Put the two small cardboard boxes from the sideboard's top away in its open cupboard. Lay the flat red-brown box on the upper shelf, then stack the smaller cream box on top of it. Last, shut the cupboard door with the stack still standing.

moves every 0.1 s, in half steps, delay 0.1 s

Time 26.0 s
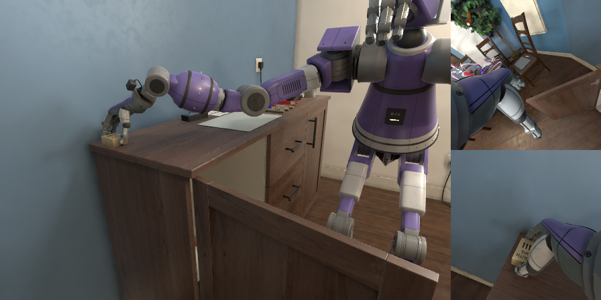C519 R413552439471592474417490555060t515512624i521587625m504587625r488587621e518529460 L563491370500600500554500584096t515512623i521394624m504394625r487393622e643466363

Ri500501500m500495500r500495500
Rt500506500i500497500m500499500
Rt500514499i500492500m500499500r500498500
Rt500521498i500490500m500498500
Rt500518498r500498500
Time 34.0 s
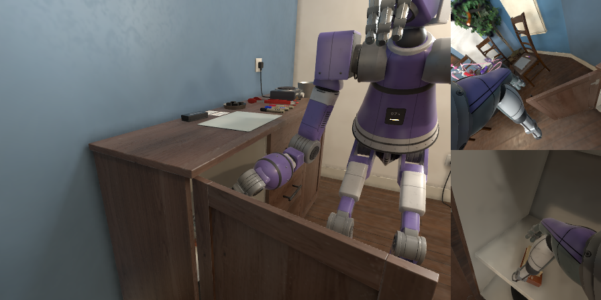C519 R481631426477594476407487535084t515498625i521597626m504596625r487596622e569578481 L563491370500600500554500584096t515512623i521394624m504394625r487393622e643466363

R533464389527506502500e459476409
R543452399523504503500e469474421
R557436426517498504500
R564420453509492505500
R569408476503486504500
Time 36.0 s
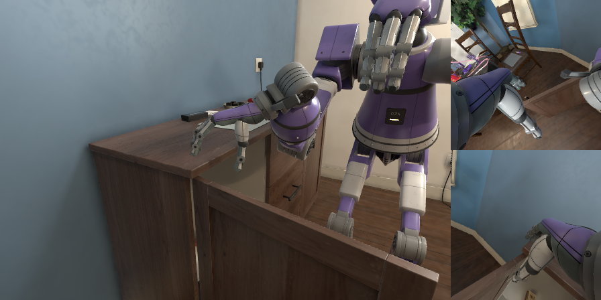C519 R490547384467594491407469520084t515497625i521596626m504596625r487597622e549556439 L556507353505599512561488578096t515512623i521394624m504394625r487393622e641479358

R396458550502512488500 L457596451506508497500
R401466558502512488500 L460598457506508497500
R402470568502512488500 L463604463507510495500e461548513
R405474571502512488500 L468608470509512493500
R407474577503512490500 L477610479511512490500
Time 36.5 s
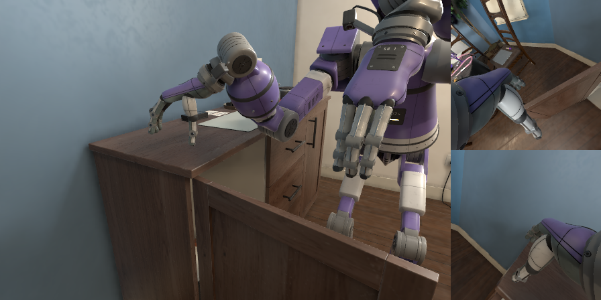C519 R465537396477597497407479530084t515497625i521596626m504596625r487597622e535541438 L546532341510598518566480572096t515512623i521394624m504394625r487393622e632492360

R416478580501510492500 L486610488511512490500
R424480581501508492500 L497600494511510490500
R430484578501508494500 L504590501509508493500
R446488562501506496500 L507568507507506495500
R462492546500504498500 L507550509
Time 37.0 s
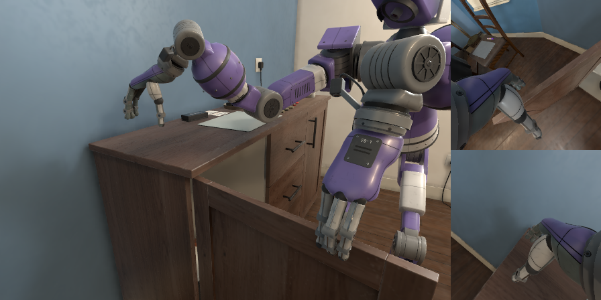C519 R444531417486599500408487538084t515497625i521596626m504596625r487597622e524529445 L544558338520594526571468563096t515512623i521394624m504394625r487393622e622506365

R483496522 L505524505
R493498509
hold
R500500500 L500500500
L500500502500500498500
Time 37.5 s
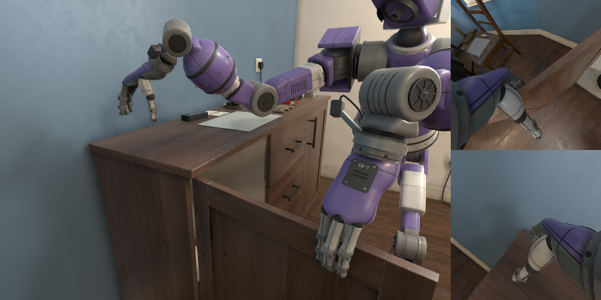C519 R439530423487599500409488539084t515497625i521596626m504596625r487597622e522526448 L545565339521594527571466561096t515512623i521394624m504394625r487393622e623509365

L505500505
L508498511
L514498512502500500500
L518498516506500501500e530498480
L523498523508500501500e535498477
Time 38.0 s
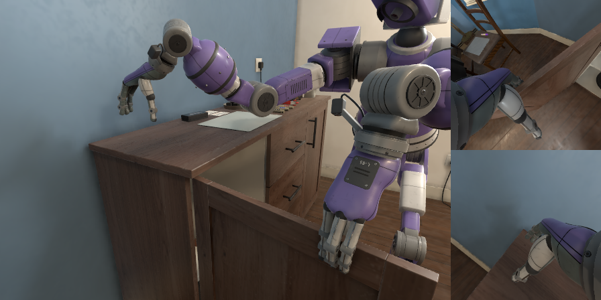C519 R439530423487599500409488539084t515497625i521596626m504596625r487597622e522526448 L547564342522593528571465561096t515512623i521394624m504394625r487393622e626510363

L530498528510500501500e539502475
L535496538514500502500e547506473
L540496543516500502500
L543494553518500502500
L547496562521500503500
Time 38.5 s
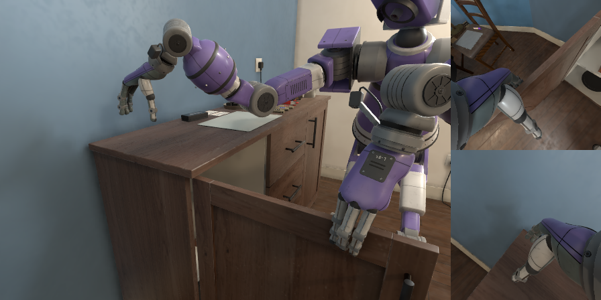C519 R439530423487599500409488539084t515497625i521596626m504596625r487597622e522526448 L555564351521590538572460557096t515512623i521394624m504394625r487393622e637510357

L548494572523498505500
L547496578525496505500i500502501e560518484
L542496585525496505500i500501500e553516487
L536498586523496505500
L530498587523496507500
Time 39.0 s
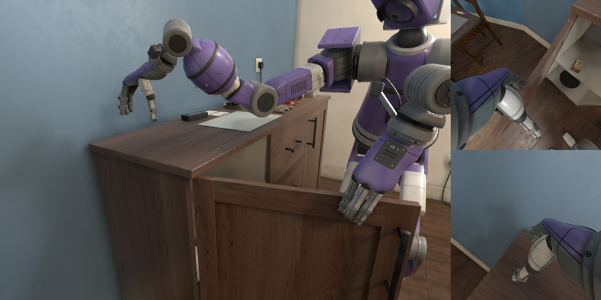C519 R439530423487599500409488539084t515497625i521596626m504596625r487597622e522526448 L567562371515582555572453551096t515512623i521395624m504394625r487393622e652515352

L525496583521494507500
L519498584521494507500
L513500585519494509500
L507500582519494509500e513522504
L503500582519494509500
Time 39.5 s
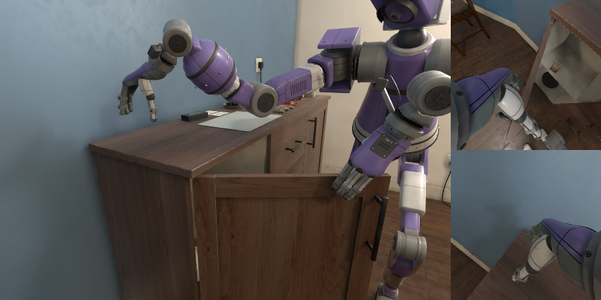C519 R439530423487599500409488539084t515497625i521596626m504596625r487597622e522526447 L572561393506572569573450546096t515512623i521394624m504394625r487393622e660521351

L499502579517494510500
L496502577517494510500
L492502574515494510500
L488502572515494510500
L485502571515492510500
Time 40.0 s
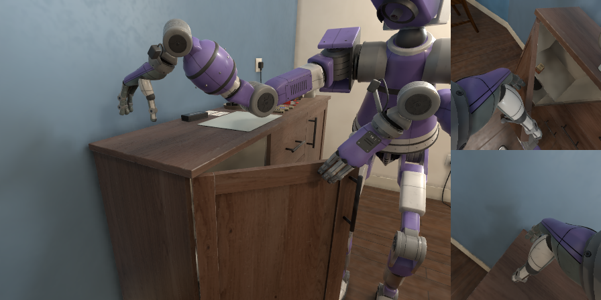C519 R439530423487599500409488539084t515497625i521596626m504596625r487597622e522526448 L570561414496561579575450543096t515512623i521394624m504394625r487393622e660529354

L483502569516492512500
L480502563514494512500e482534519
L478504561513494510500e479534521
L477504558513492510500e479536525
L476504558514492512500
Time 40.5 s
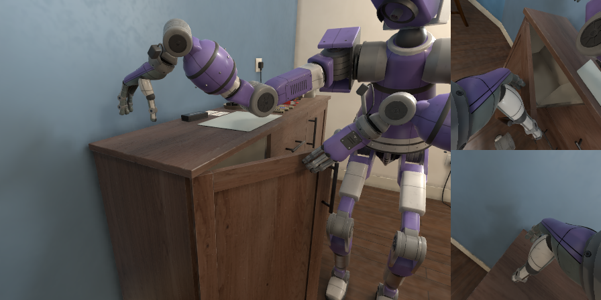C519 R439530423487599500409488539084t515497625i521596626m504596625r487597622e522526448 L565561431486550586577451541096t515512623i521394624m504394625r487393622e655537358

L475502552512494513500
L472504550512494511500
L474504546512494511500
L474504544512494511500
L473504540512494511500
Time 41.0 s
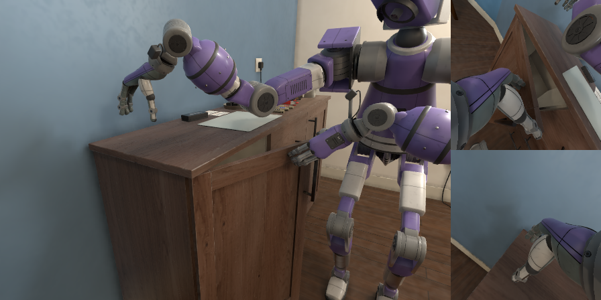C519 R439530423487599500409488539084t515497625i521596626m504596625r487597622e522526448 L558562444477539589580455540096t515512623i521394624m504394625r487393622e649548367

L473504538510494511500
L473504536509496509500e484528532
L472504532509496509500e484524530
L473504528509496509500e488526532
L475504528509494509500e491528536
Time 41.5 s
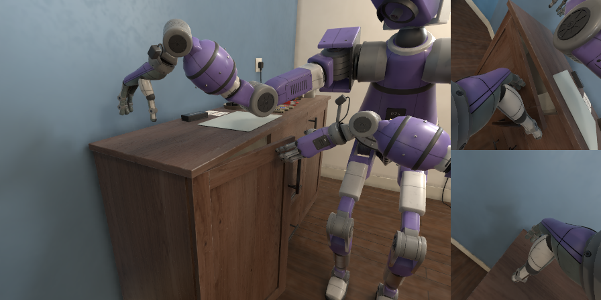C519 R439530423487599500409488539084t515497625i521596626m504596625r487597622e522526448 L551562453471528591582458539096t515512623i521394624m504394625r487393622e645556376

L475504526507496509500
L477504523507496509500
L479504521507496507500
L480504519505496507500
L480502517505498507500
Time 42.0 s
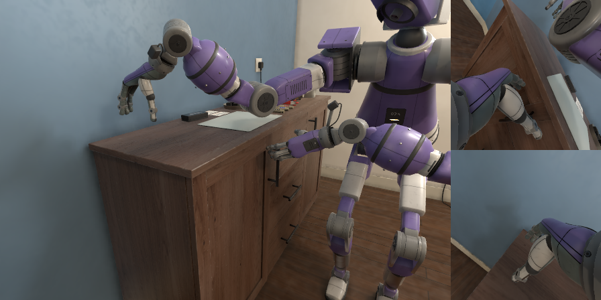C519 R439530423487599500409488539084t515497625i521596626m504596625r487597622e522526448 L545563459466520592583462539096t515512623i521394624m504394625r487393622e643562384

L482504515505498505500
L487502510504498503500
L493502507502498502500
L496500503
hold
